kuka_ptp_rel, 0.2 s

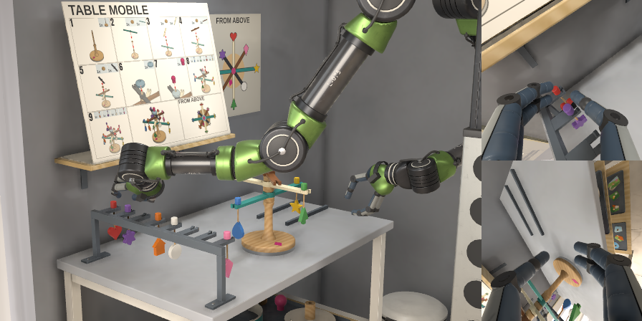R joints -66 -40 112 -88 -73 -61, 327 -139 870, 70 3 -72, -70 26 -67, 37, tips 0 -28 145, 12 27 147, -12 26 147. L joints 28 26 62 52 -90 -10, 715 355 941, 86 -29 -41, -48 -74 -47, 26, tips 0 22 145, 12 -21 146, -12 -21 147. Torso joints 697. Base. Camera -534 1478 1405, 60 -77 -22, -79 -62 0

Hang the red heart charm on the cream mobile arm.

L: PTP_REL {A1 -0.08, A2 2.18, A3 -5.89, A4 4.29, A5 3.73, A6 -1.01}
L: GRIP(26.1)
